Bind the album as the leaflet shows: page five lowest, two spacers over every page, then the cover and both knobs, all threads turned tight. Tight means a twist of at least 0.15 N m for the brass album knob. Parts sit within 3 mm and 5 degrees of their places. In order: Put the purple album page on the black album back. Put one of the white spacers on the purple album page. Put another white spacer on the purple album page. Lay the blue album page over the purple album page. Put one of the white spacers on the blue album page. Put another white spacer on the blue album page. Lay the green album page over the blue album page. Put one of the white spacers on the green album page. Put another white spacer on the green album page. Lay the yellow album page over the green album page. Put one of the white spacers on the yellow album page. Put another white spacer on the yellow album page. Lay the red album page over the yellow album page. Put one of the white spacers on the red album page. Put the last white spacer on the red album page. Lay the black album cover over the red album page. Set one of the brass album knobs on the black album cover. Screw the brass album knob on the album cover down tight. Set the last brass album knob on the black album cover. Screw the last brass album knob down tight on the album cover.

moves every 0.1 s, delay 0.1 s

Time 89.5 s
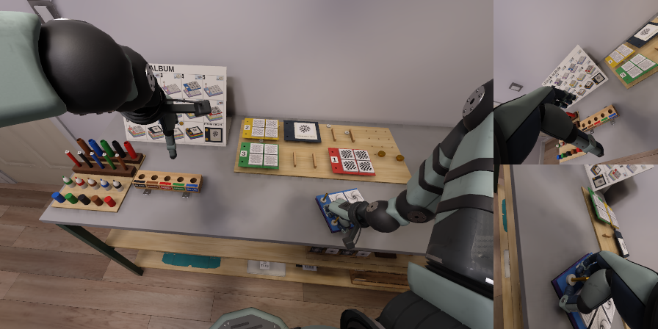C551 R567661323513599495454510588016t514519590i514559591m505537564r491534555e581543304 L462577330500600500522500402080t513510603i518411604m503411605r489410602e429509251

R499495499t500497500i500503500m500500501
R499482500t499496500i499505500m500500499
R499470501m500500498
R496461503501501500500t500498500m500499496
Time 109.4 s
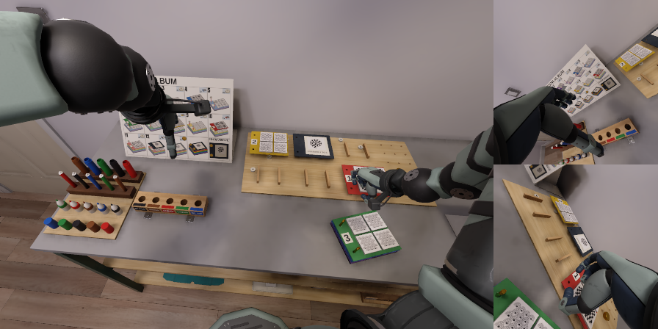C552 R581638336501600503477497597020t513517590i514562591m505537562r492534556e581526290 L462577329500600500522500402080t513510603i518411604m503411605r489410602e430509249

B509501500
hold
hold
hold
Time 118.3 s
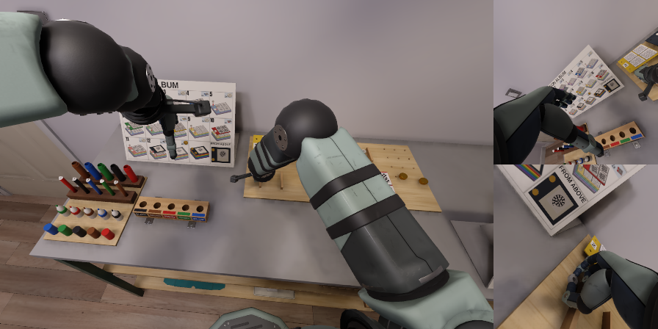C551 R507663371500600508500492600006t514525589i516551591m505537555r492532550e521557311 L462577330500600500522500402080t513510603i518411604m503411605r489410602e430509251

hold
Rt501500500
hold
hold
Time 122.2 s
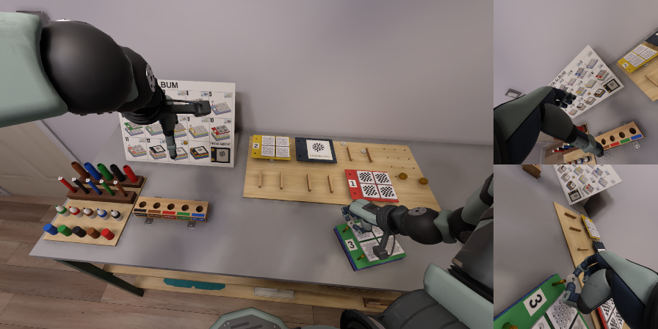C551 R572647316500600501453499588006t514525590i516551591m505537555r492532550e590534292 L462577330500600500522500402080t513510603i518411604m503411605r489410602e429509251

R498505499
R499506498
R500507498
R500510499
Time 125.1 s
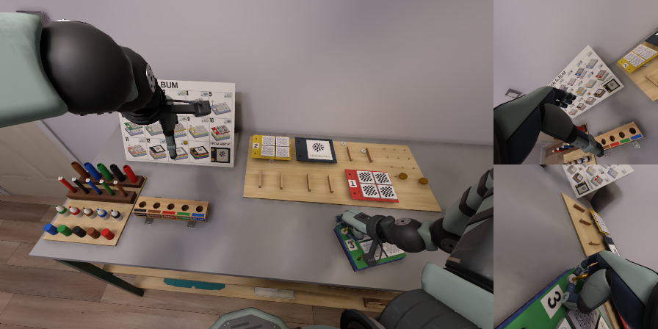C551 R571659316500600501453499588011t514522590i515554592m505537555r492532550e597546296 L462577330500600500522500402080t513510603i518411604m503411605r489410602e429509251

Rt500498500i499508499m500500505r500501504
Ri499504500m500500505
Ri499500501m500500504r500501503
Rr500501502
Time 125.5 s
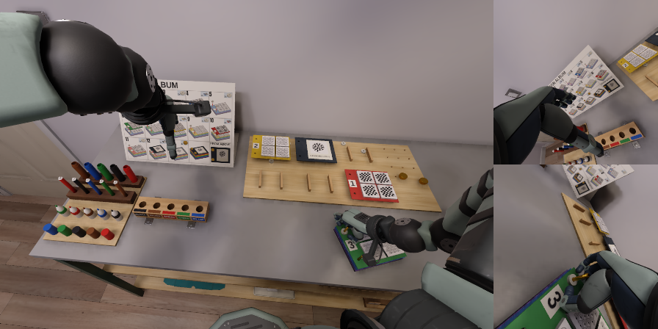C551 R571659316500600501453499588016t514519590i514560591m505537561r492533554e597546296 L462577330500600500522500402080t513510603i518411604m503411605r489410602e429509251

Ri500498500
hold
Ri500499500
hold
Rt500499500i500501500
R499493499t500498500i500503500
R499484499
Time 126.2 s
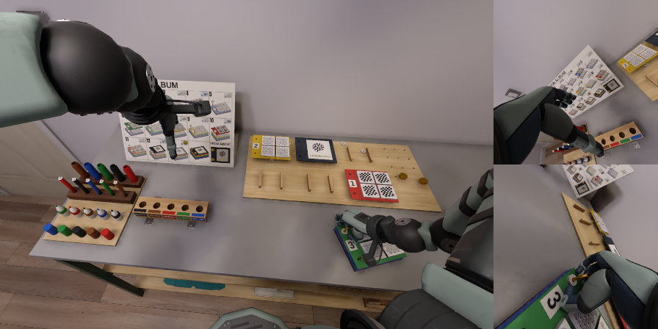C551 R571658315500600501453499588017t514519590i514560591m505537562r492533555e596545295 L462577330500600500522500402080t513510603i518411604m503411605r489410602e429509251

R499475499
R499470499
R499468499
R499469499
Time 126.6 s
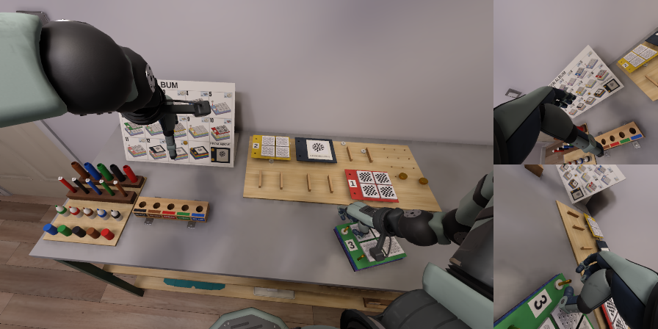C551 R571646316500600501453499588019t514518590i514562591m505537562r492533555e589532292 L462577330500600500522500402080t513510603i518411604m503411605r489410602e429509251

R499474499
R500480499
R500487499
R499494499
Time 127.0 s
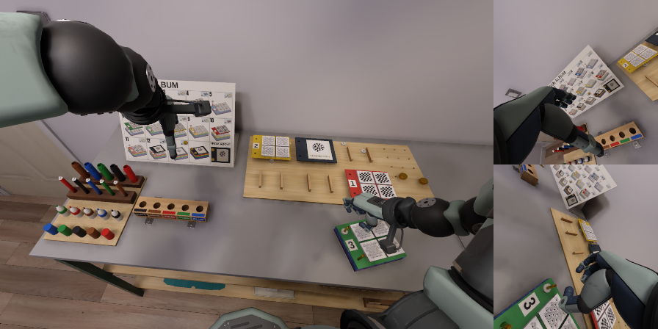C551 R571637316500600501453499589019t514518590i514562591m505537562r492533555e583524288 L462577330500600500522500402080t513510603i518411604m503411605r489410602e429509251

hold
hold
B500499502
B497495511
B493488526
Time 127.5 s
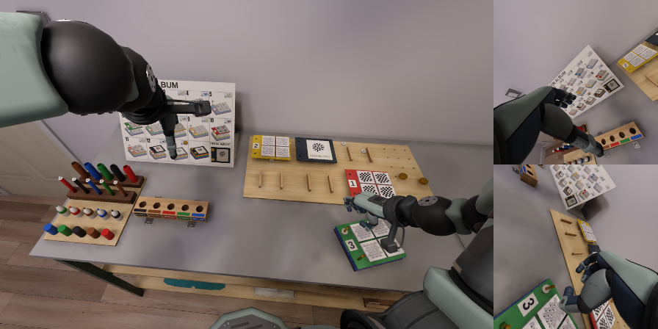C551 R572637315500600501453499588019t514518590i514562591m505537562r492533555e583524287 L462577330500600500522500402080t513510603i518411604m503411605r489410602e430509251

B490480543
B488473555
B486470563
B486469564
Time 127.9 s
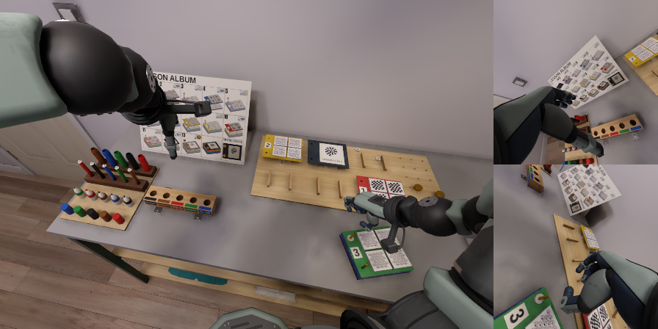C551 R572637315500600501453499589019t514518590i514562591m505537562r492533555e584524289 L462577330500600501522500402080t513510603i518411604m503411605r489410602e431509249

B487471561
R499499500 B489476551
B492482538
B495490522
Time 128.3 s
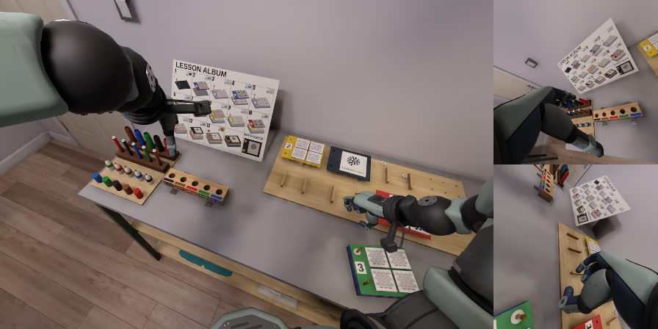C551 R571637316500600501453499588019t514518590i514562591m505537562r492533555e582524288 L461577330500600500522500402080t513510603i518411604m503411605r489410602e428510252

hold
hold
hold
hold
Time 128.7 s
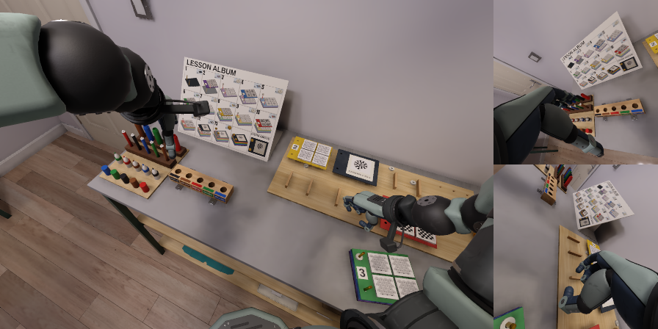C551 R571637316500600501453499588019t514518590i514562591m505537562r492533555e583523287 L461577330500600500522500402080t513510603i518411604m503411605r489410602e429510251

hold
R509502506500503500500 L501499498
R518504515501507500500
R525506522501511500500
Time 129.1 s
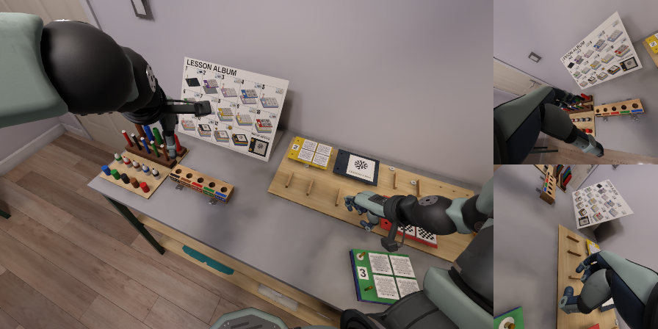C551 R574637318500600501456499590019t514518590i514562591m505537562r492533555e584525288 L462577330500600500522500402080t513510603i518411604m503411605r489410602e429509251

R529507526501513500500
R531508529501515500500
R533508530501516499500
R533508530501517499500
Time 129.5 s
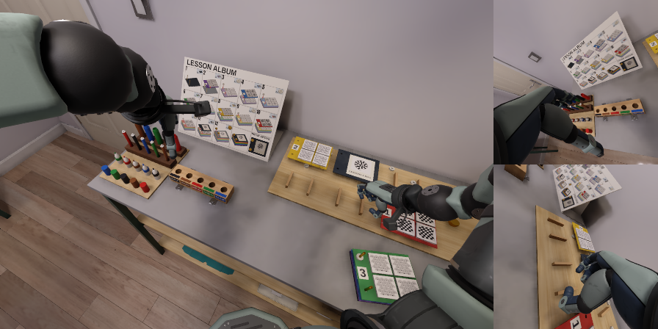C551 R587641331500600502476498597019t514518590i514562591m505537562r492533555e586530292 L462577330500600500522500402080t513510603i518411604m503411605r489410602e429509251

R532508528501517500500
R532507528502517500500
R531507528502517499500
R531507527501517499500
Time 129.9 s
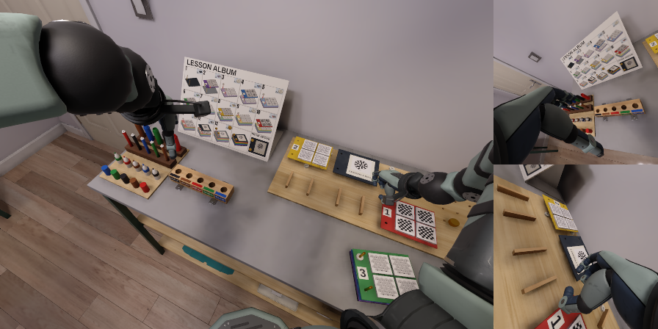C551 R602645344501600504502496600019t514518590i514562591m505537562r492533555e587536297 L462577330500600500522500402080t513510603i518411604m503411605r489410602e429509251

R531507527501517500500
R532507528501518500500
R532508529502518499500
R533508530502517499500
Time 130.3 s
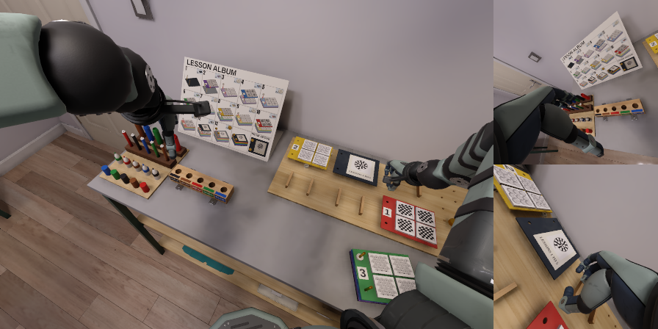C551 R616648357501600504529495596019t514518590i514562591m505537562r492533555e588545301 L462577330500600500522500402080t513510603i518411604m503411605r489410602e429509251

R533507529501516500500
R531507527501514500500
R527506524501512499500
R522504519501509499500
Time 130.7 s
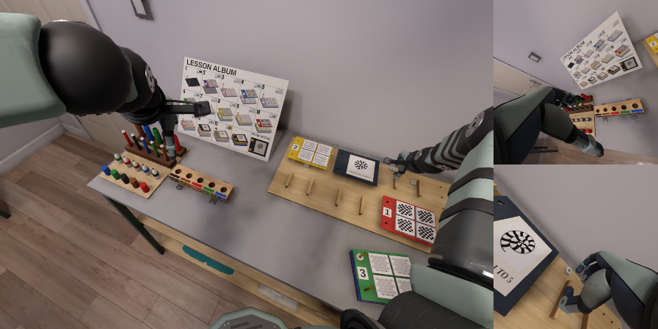C551 R631652370502600505550494586019t514518590i514562591m505537562r492533555e590557305 L462577330500600500522500402080t513510603i518411604m503411605r489410602e429509251

R516502514501507499500
R508501507
R501499501
hold
